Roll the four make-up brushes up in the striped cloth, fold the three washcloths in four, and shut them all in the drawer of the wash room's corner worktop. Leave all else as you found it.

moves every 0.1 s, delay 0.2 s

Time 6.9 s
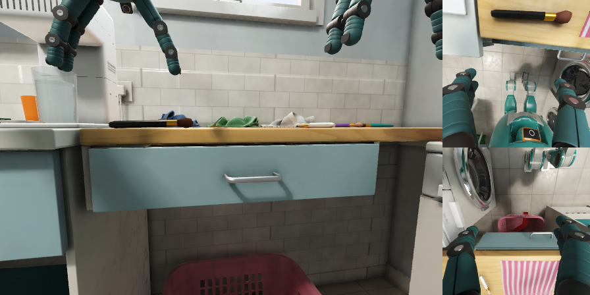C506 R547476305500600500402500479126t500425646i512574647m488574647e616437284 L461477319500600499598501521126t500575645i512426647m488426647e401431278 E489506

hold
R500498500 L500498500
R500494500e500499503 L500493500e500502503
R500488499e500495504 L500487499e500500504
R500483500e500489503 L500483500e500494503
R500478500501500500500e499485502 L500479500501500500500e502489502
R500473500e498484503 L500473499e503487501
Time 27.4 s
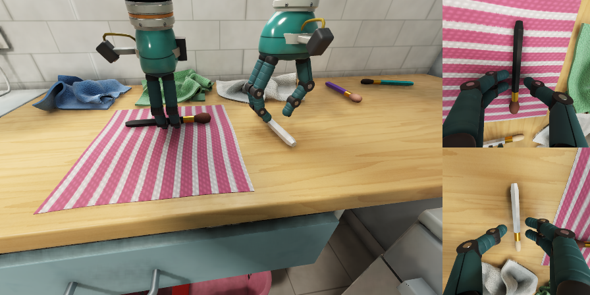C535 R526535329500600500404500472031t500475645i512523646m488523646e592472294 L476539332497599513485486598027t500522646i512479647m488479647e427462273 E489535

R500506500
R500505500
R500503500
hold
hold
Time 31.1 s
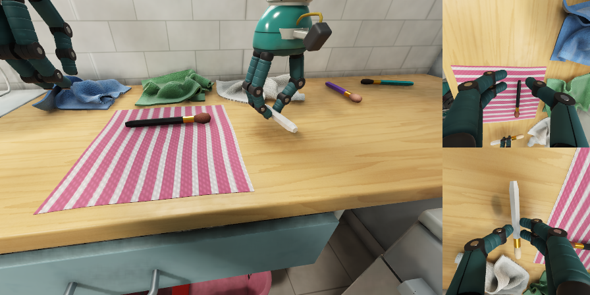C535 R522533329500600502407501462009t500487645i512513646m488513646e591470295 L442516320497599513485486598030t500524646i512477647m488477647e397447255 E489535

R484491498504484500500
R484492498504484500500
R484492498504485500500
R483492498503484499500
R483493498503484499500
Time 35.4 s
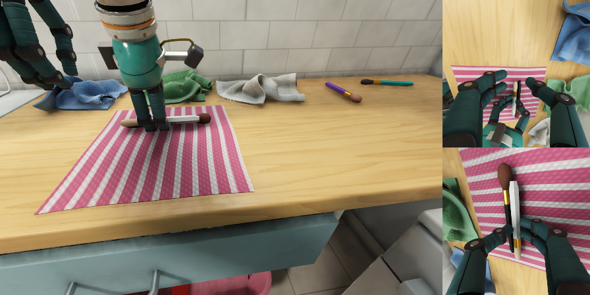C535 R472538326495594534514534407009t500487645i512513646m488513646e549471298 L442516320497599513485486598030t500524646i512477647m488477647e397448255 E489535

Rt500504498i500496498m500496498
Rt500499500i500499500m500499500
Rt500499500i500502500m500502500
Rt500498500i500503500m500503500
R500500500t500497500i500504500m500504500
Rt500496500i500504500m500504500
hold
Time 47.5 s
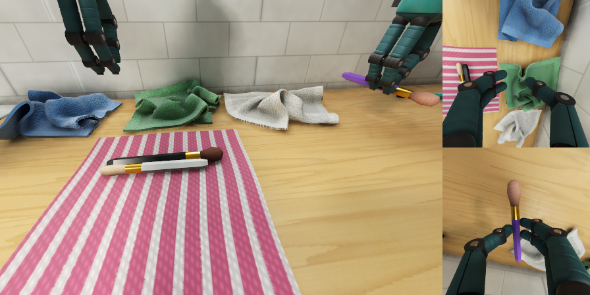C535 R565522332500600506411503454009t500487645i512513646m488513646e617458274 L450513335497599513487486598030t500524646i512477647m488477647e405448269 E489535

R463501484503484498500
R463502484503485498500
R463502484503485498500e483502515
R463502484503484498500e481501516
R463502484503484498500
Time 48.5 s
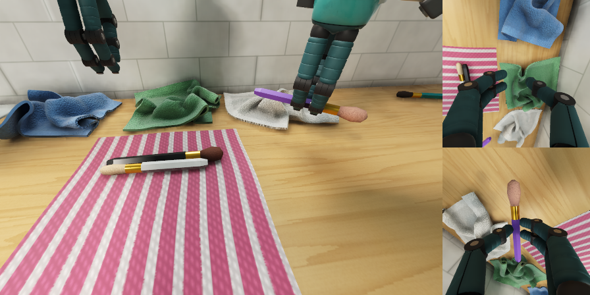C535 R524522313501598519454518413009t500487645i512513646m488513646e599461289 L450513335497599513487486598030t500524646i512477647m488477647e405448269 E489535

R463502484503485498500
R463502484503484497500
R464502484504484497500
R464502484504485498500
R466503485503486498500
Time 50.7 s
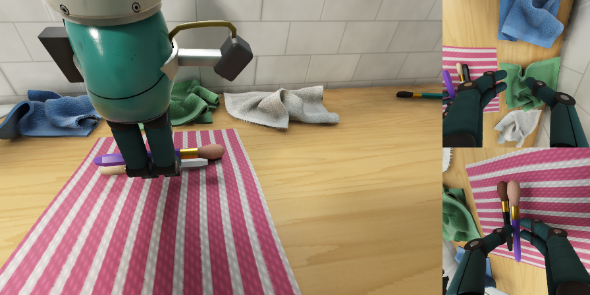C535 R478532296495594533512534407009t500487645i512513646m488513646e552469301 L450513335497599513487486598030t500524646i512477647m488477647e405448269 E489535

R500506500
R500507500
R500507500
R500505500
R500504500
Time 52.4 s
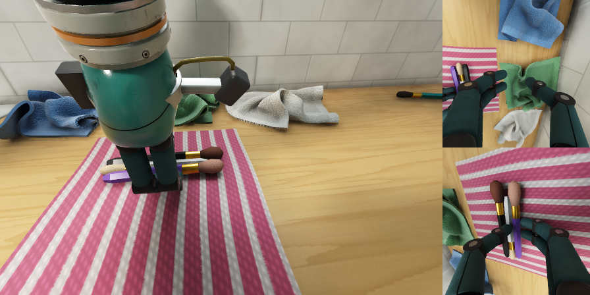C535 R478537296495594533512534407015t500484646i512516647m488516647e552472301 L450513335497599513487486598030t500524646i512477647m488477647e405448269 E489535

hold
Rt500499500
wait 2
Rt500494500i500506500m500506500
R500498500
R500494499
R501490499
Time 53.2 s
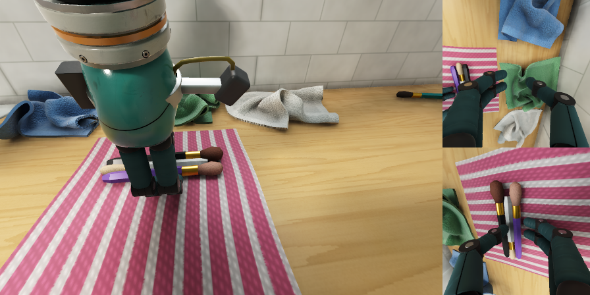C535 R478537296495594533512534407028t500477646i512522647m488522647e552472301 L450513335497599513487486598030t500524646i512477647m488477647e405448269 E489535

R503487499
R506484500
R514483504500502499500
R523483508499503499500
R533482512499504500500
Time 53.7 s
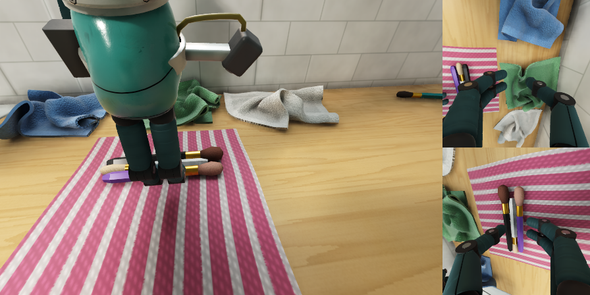C535 R481530296495594533512534407034t500474646i512525647m488525647e553469301 L450513335497599513487486598030t500524646i512477647m488477647e405448269 E489535

R540482515499505500500
R543483516499505500500e546483493
R544484517498505500500
R544487518498504499500
R546492519499504499500
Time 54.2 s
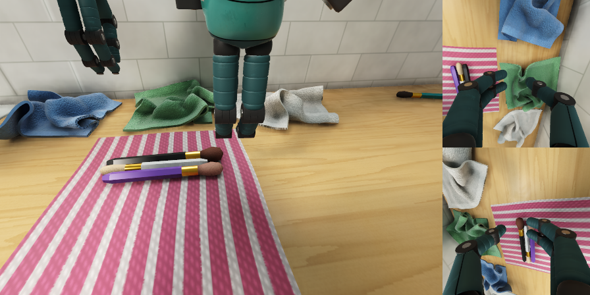C535 R501520303498595532504532405034t500474646i512525647m488525647e573461300 L450513335497599513487486598030t500524646i512477647m488477647e405448269 E489535

R546496521500504499500
R546499522500503499500
R545501522500503499500
R546501522500503499500
R546501522499503499500
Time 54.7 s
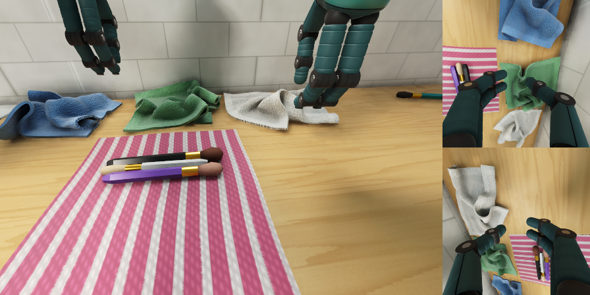C535 R526517314501595531498531405034t500474646i512525647m488525647e597457290 L450513335497599513487486598030t500524646i512477647m488477647e405448269 E489535

R546501522499503499500
R546501522500503499500
R545501522500503499500
R546501522500503499500
R546501522500503499500
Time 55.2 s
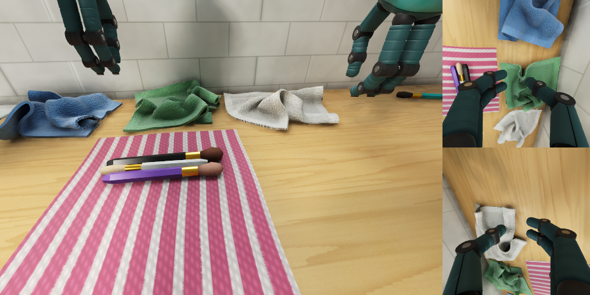C535 R551518326504596529493529405034t500474646i512525647m488525647e614455277 L450513335497599513487486598030t500524646i512477647m488477647e405448269 E489535

R546501521500503499500e512494484
R545501521500503499500e509494487
R546501522500503499500
R546502522500503499500
R545501521500503499500
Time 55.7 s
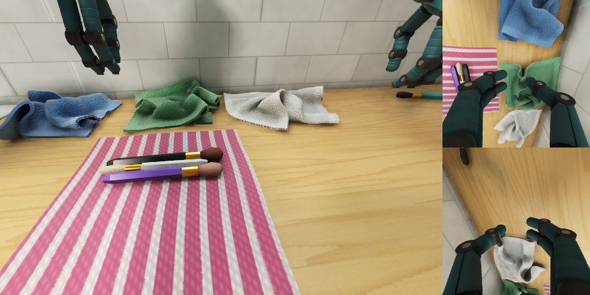C535 R576519338507596528488529405034t500474646i512525647m488525647e622452268 L450513335497599513487486598030t500524646i512477647m488477647e405448269 E489535

R545501521500503499500
R545501522500503499500
R545501522500503499500
R545502521500503499500
R542503521500503499500
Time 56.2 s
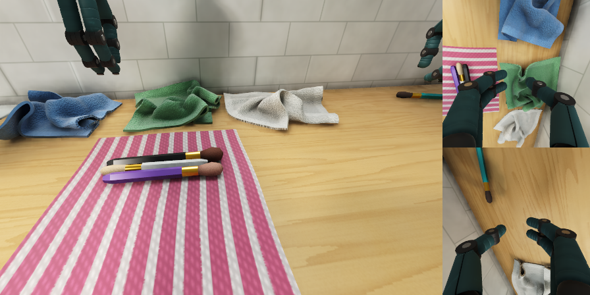C535 R601520351510596527483529406034t500474646i512525647m488525647e623453266 L450513335497599513487486598030t500524646i512477647m488477647e405448269 E489535

R537505520
R531508518500502500500e490507513
R525512517
R518514516
R514516513
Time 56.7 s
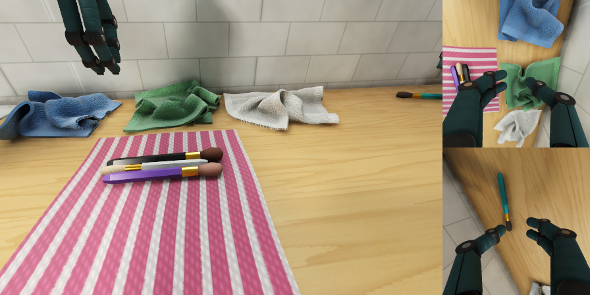C535 R622523362511596526479528406034t500474646i512525647m488525647e620458271 L450513335497599513487486598030t500524646i512477647m488477647e405448269 E489535

R510512510
R506507506
R503504503
hold
R500501501
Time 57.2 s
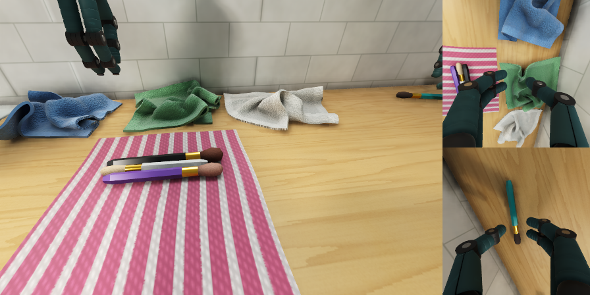C535 R628529368511596526479528407034t500474646i512525647m488525647e614464278 L450513335497599513487486598030t500524646i512477647m488477647e405448269 E489535

hold
hold
R500500500t500504500i500496500m500496500
R501501501t500503499i500497499m500497499
R502504502t500503500i500497500m500497500
R502507503t500504499i500497499m500497499
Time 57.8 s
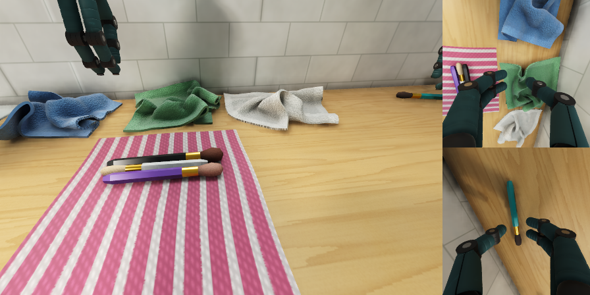C535 R628529368512596527479529407030t500476646i512523647m488523647e614464278 L450513335497599513487486598030t500524646i512477647m488477647e405448269 E489535

R503509505500499499500t500501500i500499500m500499500
R504510505t500503499i500497499m500497499
R503510505t500499501i500500501m500500501
R503509504
R502508503
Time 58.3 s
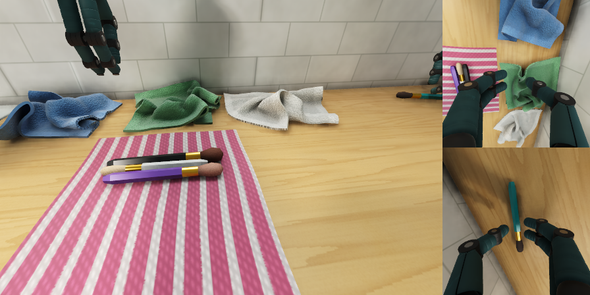C535 R630534370512596527480529406024t500479645i512520646m488520646e611467281 L450513335497599513487486598030t500524646i512477647m488477647e405448269 E489535

R501507502
R500505501
R500504500
R500503500
R500502500
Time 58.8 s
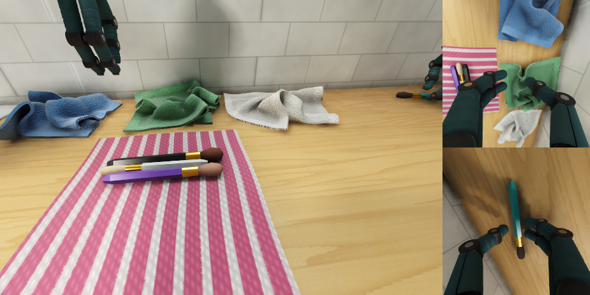C535 R630537371512596527480529406026t500478646i512521647m488521647e608470283 L450513335497599513487486598030t500524646i512477647m488477647e405448269 E489535

hold
hold
Rt500505500i500495500m500495500
R500501500t500506500i500494500m500494500
Rt500506500i500494500m500494500
R500502501t500506500i500494500m500494500
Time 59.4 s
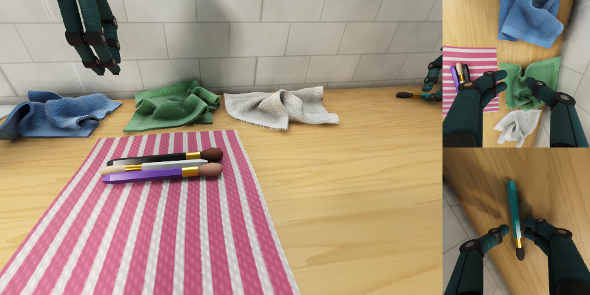C535 R630538371512596527480529406022t500480646i512519647m488519647e607471283 L450513335497599513487486598030t500524646i512477647m488477647e405448269 E489535

R501502501500501500500t500506500i500494500m500494500
Rt500506500i500494500m500494500
R500501500t500501499i500494499m500499499
Rt500500499i500496499
Rt500506498m500494498
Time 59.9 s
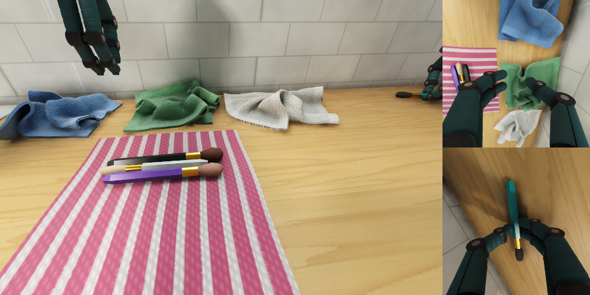C535 R631539372513596527479529407008t500487647i512511647m488513648e607472284 L450513335497599513487486598030t500524646i512477647m488477647e405448269 E489535

Rt500510497i500497498m500493498
hold
Ri500496498
Rt500508497
hold
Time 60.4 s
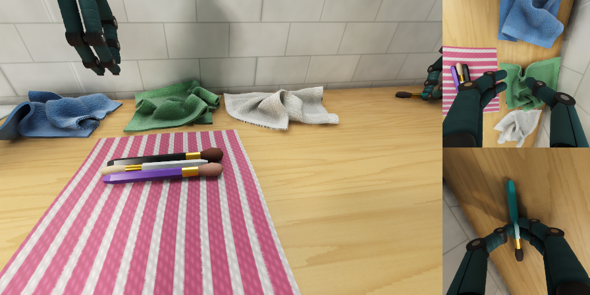C535 R631539372513596527479529407007t500487646i512510646m488512647e607472284 L450513335497599513487486598030t500524646i512477647m488477647e405448269 E489535

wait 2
R500500500
R500497499
R500495499
R500492499
R498491499m500496499
R496489497t500502499i500498499m500497499
R494488494t500499502i500500501m500499501
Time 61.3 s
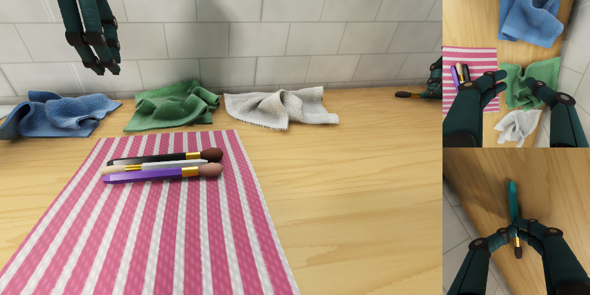C535 R630537371513596527479529407000t500494644i512506645m488507646e608470283 L450513335497599513487486598030t500524646i512477647m488477647e405448269 E489535

R488486488t500500502i500498501m500498501e520490483
R482484481
R477483476t500501500i500499500
R474481474t500506497i500496498m500495498
R480488481500500501500t500508496i500494497m500493497
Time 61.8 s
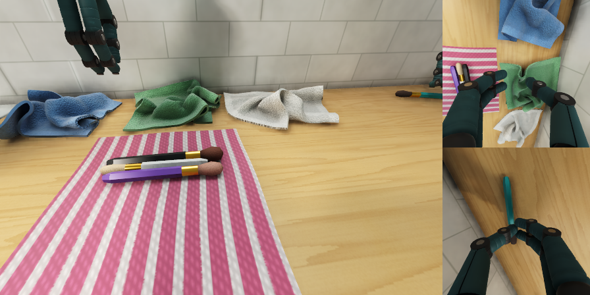C535 R625530366513596526479529407000t500494645i512505646m488505646e617464276 L450513335497599513487487598030t500524646i512477647m488477647e405448269 E489535

Rt500505498i500496499m500496498
R498501500t500501500i500499500m500499500
hold
hold
R501500500m500498499
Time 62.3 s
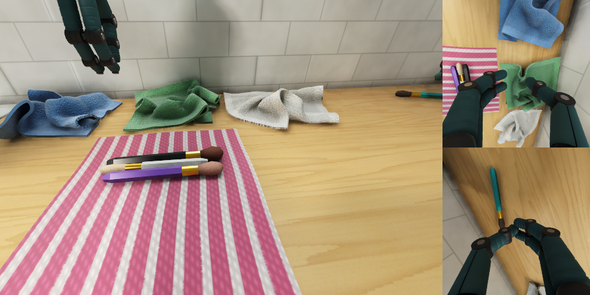C535 R617524358512596527478529407000t500495645i512504646m488504646e622459269 L450513335497599513487486598030t500524646i512477647m488477647e405448269 E489535

R501501501t500497500i500503500m500503500
R503503503t500489500i500511500m500511500
R505504505t500484500i500516500m500516500
R507505507t500486500m500514500
R509506508500501500500
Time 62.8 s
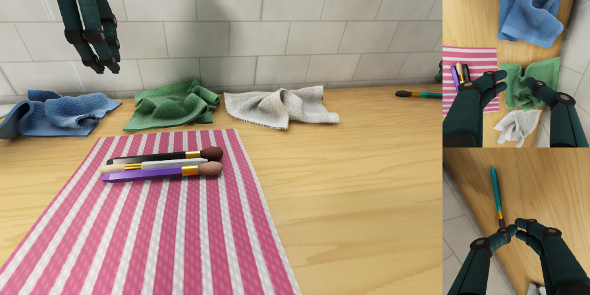C535 R618525359512596527479529407000t500492645i512508646m488507646e622459269 L450513335497599513487486598030t500524646i512477647m488477647e405448269 E489535

R510506509
R510506509
R510506509
R509506509
R509506509
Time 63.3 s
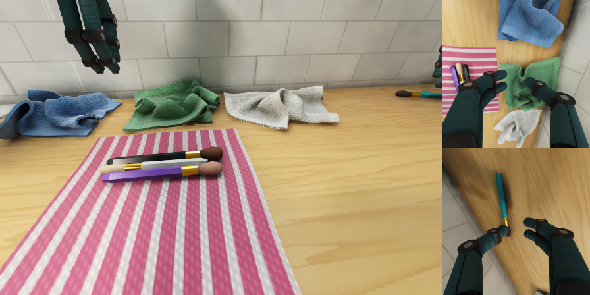C535 R623527363512596526478529407026t500478645i512521646m488521646e619463273 L450513335497599513487486598030t500524646i512477647m488477647e405448269 E489535

R509506509
R509506509500501500500
R508506508
R506507506
R504507505
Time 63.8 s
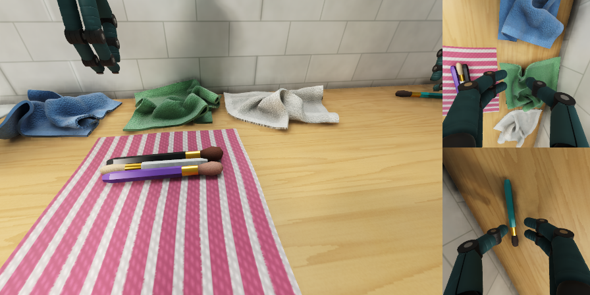C535 R628531368512596526477529407026t500478645i512521646m488521646e614467279 L450513335497599513487486598030t500524646i512477647m488477647e405448269 E489535

R503506503
R502506502
R502507502
R500507502
R500506501
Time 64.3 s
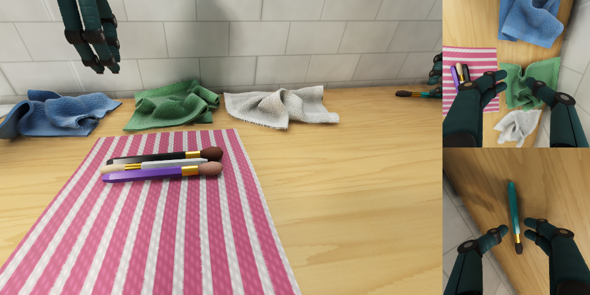C535 R630534371512596526477529407026t500478645i512521646m488521646e610470282 L450513335497599513487486598030t500524646i512477647m488477647e405448269 E489535

R501505501
hold
R500502500
R500501500
hold
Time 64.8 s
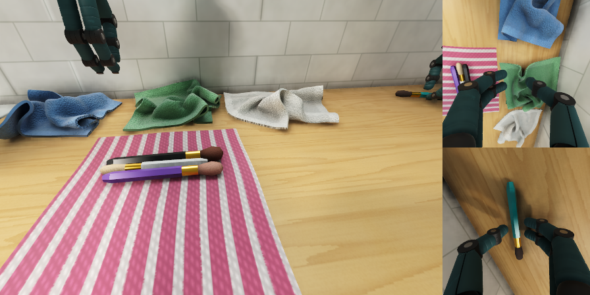C535 R631537371512596527477529407026t500478645i512521646m488521646e608472283 L450513335497599513487486598030t500524646i512477647m488477647e405448269 E489535

hold
Rt500503500i500497500m500496500
Rt500504500i500496500m500495500
hold
Rt500504500i500496500m500496500
Rt500502500i500499500m500498500
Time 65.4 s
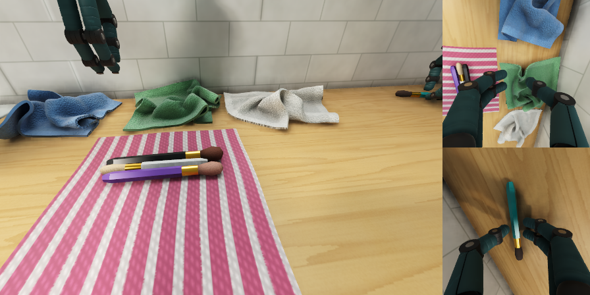C535 R631537371512596527477529407020t500481645i512518646m488518646e608472283 L450513335497599513487486598030t500524646i512477647m488477647e405448269 E489535

Ri500498500
Rt500501500m500498500
Rt500505499i500496499m500496499
Rt500501500i500500501m500499500
Rt500503499i500497499m500497499
Rt500498501i500501501m500502501
R500501500
R500501499500500501500
R499501497499500501500m500501500
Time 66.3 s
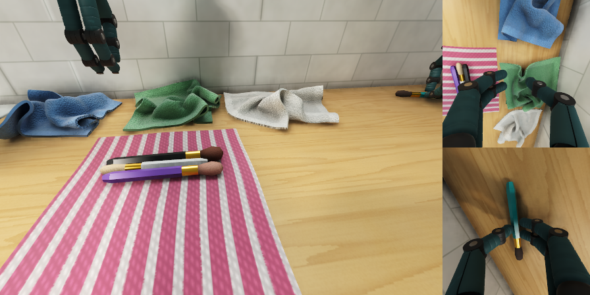C535 R631537371512596527477529407010t500486644i512514646m488513646e608472283 L450513335497599513487486598030t500524646i512477647m488477647e405448269 E489535

R499501494498501501500
R499501492497501501500
R499501490496501502500
R499501489495502502500
R498502489495502502500t500501500
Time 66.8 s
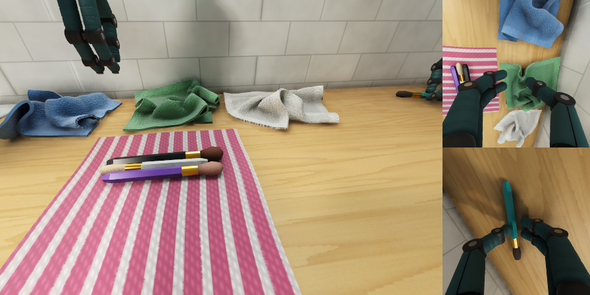C535 R630538369511596524476526407014t500483646i512515647m488515647e609471282 L450513335497599513487486598030t500524646i512477647m488477647e405448269 E489535

R498502489496501503500
R498502488496501503500
R498503488495501502500
R498503489495501502500
R498503488495502502500
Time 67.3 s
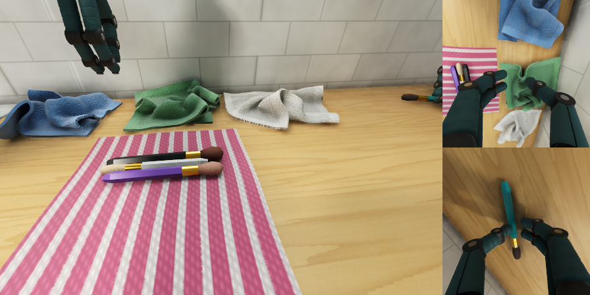C535 R629538364508598517473519406015t500483646i512515647m488515647e612471280 L450513335497599513487486598030t500524646i512477647m488477647e405448269 E489535

R498504488495502503500t500502500
R498504488495501503500
R498504488495501502500
R498505488495501502500
R498505488495501503500
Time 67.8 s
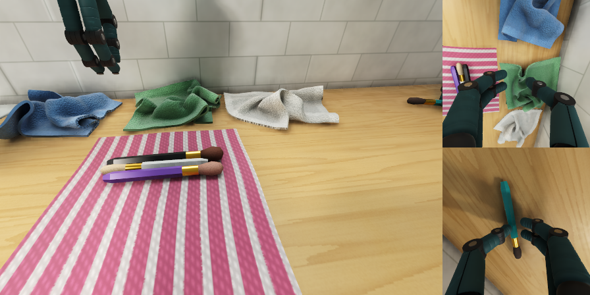C535 R628538357504600509469509405014t500484645i512515647m488515647e613470279 L450513335497599513487486598030t500524646i512477647m488477647e405448269 E489535

R499505489495501502500
R499506491496501501500t500500501
R499506494497501501500t500499501
R500506496
Rt500498501
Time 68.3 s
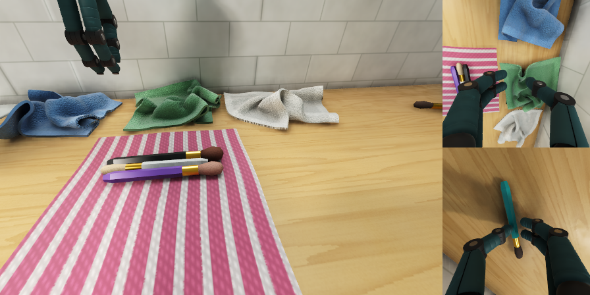C535 R627538352501600502467502406012t500486645i512515647m488515647e615470277 L450513335497599513487486598030t500524646i512477647m488477647e405448269 E489535

R500506498
hold
Rt500498502
Rt500493502i500504500m500504500
R500504501499499501500t500488502i500508500m500508500
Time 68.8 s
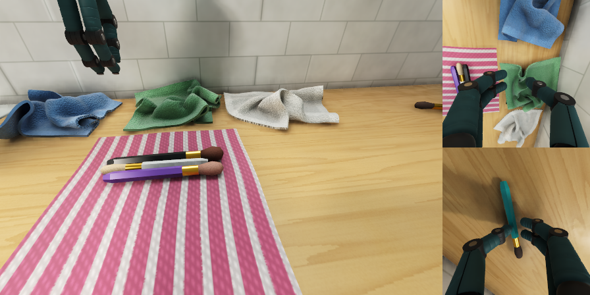C535 R627538351500600501467501406013t500485645i512515647m488515647e615469277 L450513335497599513487486598030t500524646i512477647m488477647e405448269 E489535

R500502503499498501500t500487501
R500496505500497500500t500495500
R500495504500496500500t500501499
R499498502499495500500
R500500501500496500500
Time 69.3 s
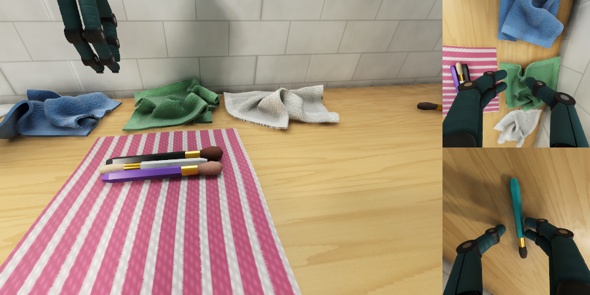C535 R627538352500600500469500405032t500473647i512522647m488522647e614470278 L450512335497599513487486598030t500524646i512477647m488477647e405447269 E489535

R501502501500497500500
R501503500
R500503500
R500504500 L500501500
R500504500
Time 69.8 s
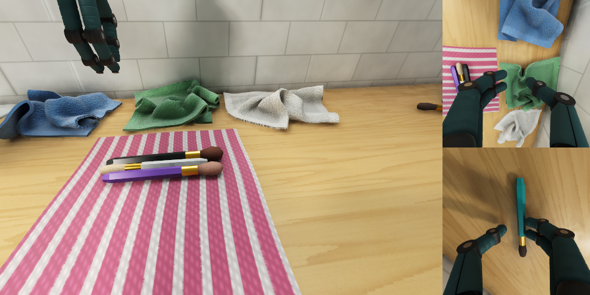C535 R627538353500600500475500403030t500475646i512523647m488523647e612470280 L450513335497599513487486598030t500524646i512477647m488477647e405448269 E489535

R500504500
hold
hold
hold
Rt500506500i500494500m500495500
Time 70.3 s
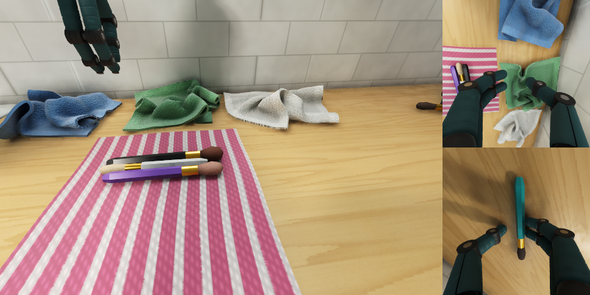C535 R627539353500600500475500403030t500475646i512523647m488523647e612471280 L450513335497599513487486598030t500524646i512477647m488477647e405448269 E489535

R500500499
Rt500506500i500494500m500495500
Rt500506500i500494500m500495500
Rt500506500i500494500m500495500
Rt500506500i500494500m500495500
Rt500503500i500497500m500495500
